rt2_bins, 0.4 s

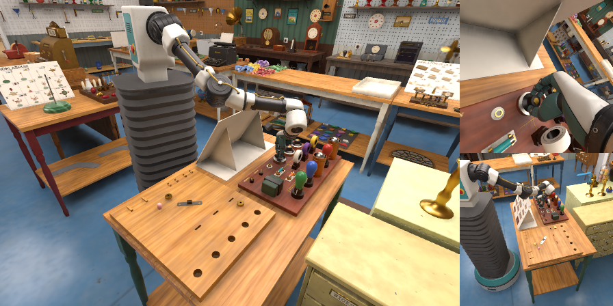R 358 -548 47, 0 0 -100, 50 86 0, 23, tips 15 26 125, 24 63 125, 6 65 125, -10 43 56, -22 41 51. Base. Camera -332 -1210 597, 46 73 -51, 85 -53 1

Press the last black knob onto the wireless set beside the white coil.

0 128 128 122 128 128 128 234 128 128 128 128 128 128 128 128 128 128 128 128 128 128 128 128 128 128
